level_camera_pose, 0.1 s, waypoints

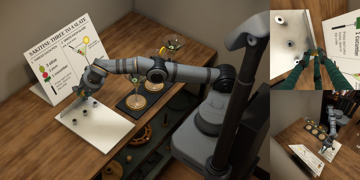R -240 1308 1204, -37 88 29, -91 -41 9, 28. Camera 1369, 1 73 69, 100 -1 0
R440827551463588529409459509028

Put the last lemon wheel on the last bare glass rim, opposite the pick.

R440827551465589529409461510009
